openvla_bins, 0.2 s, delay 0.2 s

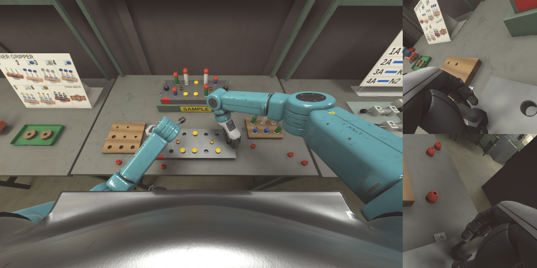R 135 31 646, 0 50 87, 57 71 -41, 34, tips 15 22 124, 24 71 125, 6 71 125. L -200 28 648, 0 50 87, 89 40 -23, 34, tips 15 -23 124, 24 -71 125, 6 -71 125. Base. Head 0 60. Camera 636, 0 -50 -87

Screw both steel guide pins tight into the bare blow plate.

128 129 129 128 134 138 64 128 130 128 128 126 128 128 126 128 128 129 129 129 134 138 63 128 126 128 128 129 128 128 129 128 128 128 128 128 128
